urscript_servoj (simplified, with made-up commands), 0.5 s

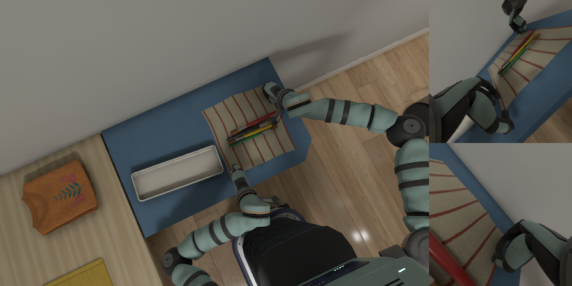R joints 84 47 -79 81 64 -60 79, 669 -138 803, 5 1 -100, 99 10 5, 0, tips 15 33 90, 16 41 91, 6 37 55. L joints 49 35 -50 131 62 -133 120, 445 80 823, 8 0 -100, -100 0 -8, 16, tips 14 -19 91, 14 -59 91, 6 -36 62. Torso joints 176. Base. Camera 425 177 1845, 16 -7 -99, -41 -91 0
right: servoj([1.4608, 0.8160, -1.3838, 1.4051, 1.1229, -1.0485, 1.3828])
right: rq_move(255)
right: set_thumb([0.015, 0.033, 0.090])
right: set_index([0.016, 0.041, 0.091])
right: set_middle([0.006, 0.037, 0.055])
left: servoj([0.8615, 0.6072, -0.8704, 2.2809, 1.0855, -2.3167, 2.0899])
left: rq_move(204)
left: set_thumb([0.014, -0.019, 0.091])
left: set_index([0.014, -0.059, 0.091])
left: set_middle([0.006, -0.036, 0.062])
set_torso([0.176])
set_base([0.000, 0.000, 0.0000])

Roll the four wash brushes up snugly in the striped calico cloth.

right: servoj([1.4296, 1.0051, -1.3935, 1.6894, 1.0890, -1.0407, 1.4070])
right: rq_move(254)
right: set_thumb([0.015, 0.037, 0.088])
right: set_index([0.017, 0.038, 0.089])
left: servoj([0.8609, 0.6080, -0.8712, 2.2805, 1.0835, -2.3140, 2.0888])
set_base([0.000, 0.000, 0.0002])
